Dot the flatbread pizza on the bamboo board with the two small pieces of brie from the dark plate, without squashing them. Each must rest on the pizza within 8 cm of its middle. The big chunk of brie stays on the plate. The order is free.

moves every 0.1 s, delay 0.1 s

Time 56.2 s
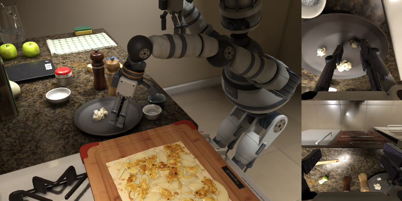C532 R517592511500600500540500408120e523566571 L473628428469595497489493401037e552588455

L501503499501488499500
hold
hold
L500501499500500500500
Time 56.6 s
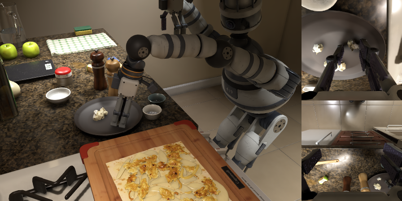C532 R517592511500600500540500408120e523566571 L473628427471596493506495400034e551589455

L500501499500500500480
hold
hold
hold
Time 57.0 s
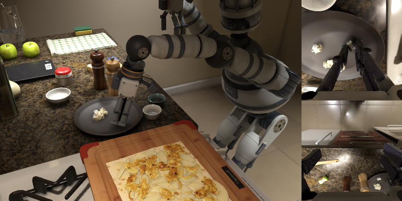C532 R517592511500600500540500408120e523566571 L473629427471596493506495400014e551589455

L500499501
L500494501500500501500
L500488500499500503500
L500482500499500504500
L501481500499500503500
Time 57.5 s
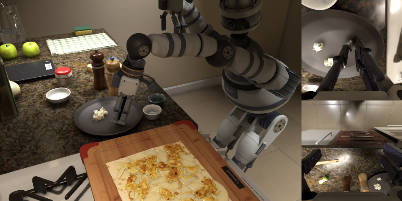C532 R517592511500600500540500408120e523566571 L473627427470595493506494400014e552587456

L500487500499500502500
L500495500
hold
hold
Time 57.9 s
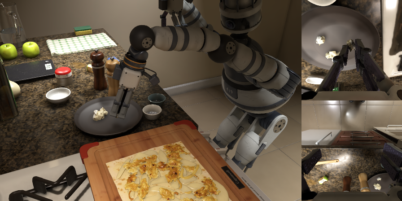C532 R517592511500600500540500408120e523566571 L474621427467594492506493400014e553585457

hold
L502494496500499501500
L505485491499499502500
L510473484498499504500e509487500
L514466479497498505500
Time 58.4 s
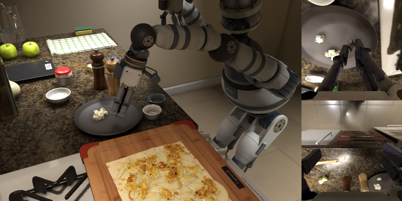C532 R517592511500600500540500408120e523566571 L474619425466594491507493400014e554584456

L519463471497498506500
L522466463497497506500
L526477456496494504500
L528487451495491503500
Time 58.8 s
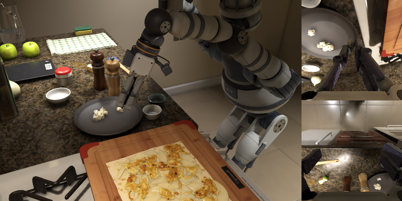C532 R517592511500600500540500408120e523566571 L481605415459590487510490401014e560576454

L530494449495491502500
L530497448496491502500
L530499448496492501500
L530500448496492501500
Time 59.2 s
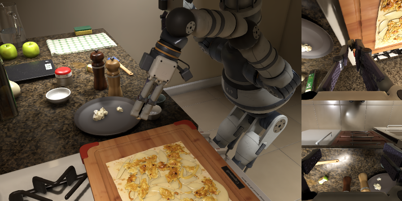C532 R517592511500600500540500408120e523566571 L493601395458588477522485404014e567571450

L530500449496492501500
L530499449496491501500
L530500448495491501500
L530500449495492501500
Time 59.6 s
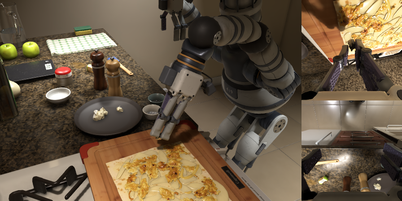C532 R517592511500600500540500408120e523566571 L505601375459586468532481407014e571572441

L527504452496492501500
L524508459498493501500
L515515471500495499500
L508519484502498498500
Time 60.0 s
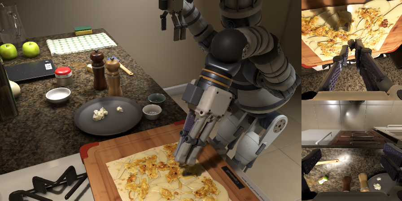C532 R517592511500600500540500408120e523566571 L516603356462584461542478412014e575576431

L502520494502499497500
L501516498502500498514
L500510500
hold
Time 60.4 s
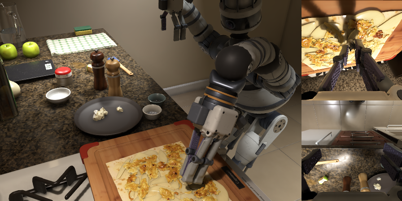C532 R517592511500600500540500408120e523566571 L518610352465586462543479412014e575580427

hold
hold
hold
hold
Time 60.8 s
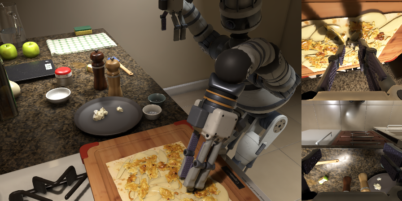C532 R517592511500600500540500408120e523566571 L518611352465586463543479412028e575580427

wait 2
L500492500499500501500
L499484502498500502500
L497476509497502502500
L492475519497504502500
L484483533498509500500
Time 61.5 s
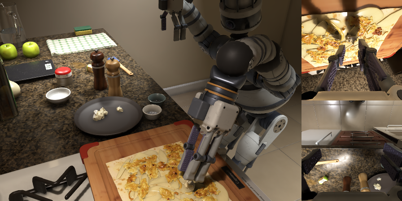C532 R517592511500600500540500408120e523566571 L518606353463584461543478412028e575578428

L478493544500513498500e494481530
L474499551502515497500
L474500553503515496500
L474500554503515496500
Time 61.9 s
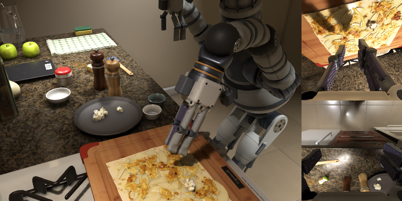C532 R517592511500600500540500408120e523566570 L510601368459585466529477407028e574571439

L474501555503515496500
L474501554502515497500e490497523
L474501553502515497500e487500520
L474501554503515496500
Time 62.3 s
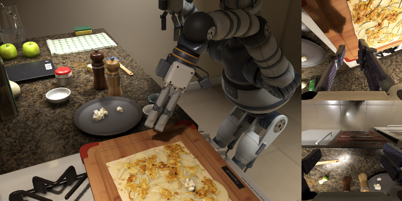C532 R517592511500600500540500408120e523566570 L499601390458587477509478403028e571568449

L473500554503515496500
L474502553503516496500
L474504552503517497500
L476509550503516497500
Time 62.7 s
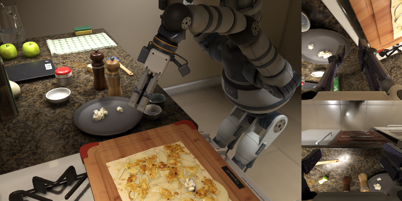C532 R517592511500600500540500408120e523566571 L489602411459590488488481403028e566570455

L477513547503514496500
L477521545503512496500
L477527544503511496500
L480531540503510497500
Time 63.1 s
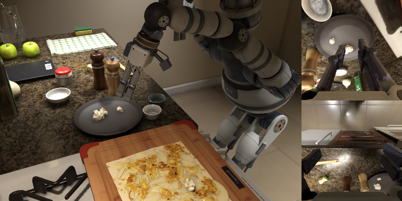C532 R517592511500600500540500408120e523566571 L480607430462593498468485406028e559576458

L483530535502509497500
L487525526501507498500
L491518517501505498500
L495509509
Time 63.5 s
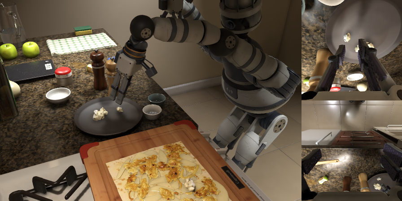C532 R517592511500600500540500408120e523566571 L473618444467594505456489411028e554582462

L498503503501501500500
L500500500
hold
hold
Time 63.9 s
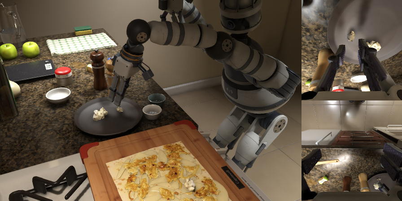C532 R517592511500600500540500408120e523566571 L471621446468594507454490412028e552584462

hold
L501505499500500499500
L502510498500500497500
L502514498500500496500
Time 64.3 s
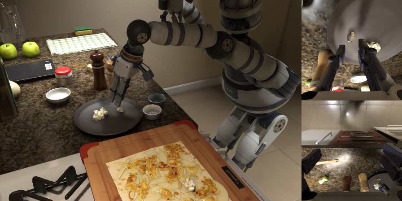C532 R517592511500600500540500408120e523566571 L472622446468595507454491412028e552584462

L501515499500500496500
L500514500500500497500
L500511500500500498496
L500507500
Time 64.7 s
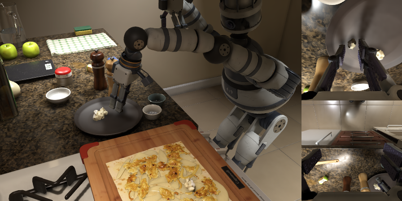C532 R517592511500600500540500408120e523566571 L472627446473596507453493412028e551587461

L500505500
hold
hold
hold
L500501500500500500491
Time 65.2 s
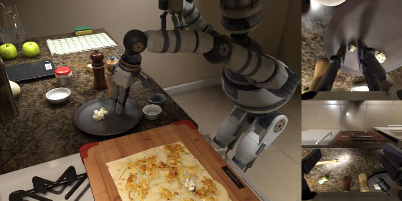C532 R517592511500600500540500408120e523566571 L472629446474596507453493412024e550587461

hold
hold
hold
L500499500
L500495500
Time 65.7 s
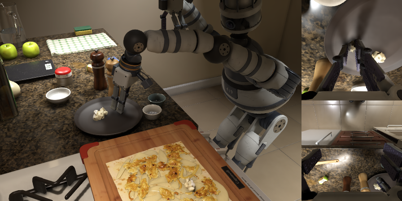C532 R517592511500600500540500408120e523566571 L472629446473596507453493412015e550587461

L500490500500500501500
L500486500500500503500
L500485500500500503500
L501486500500500503500
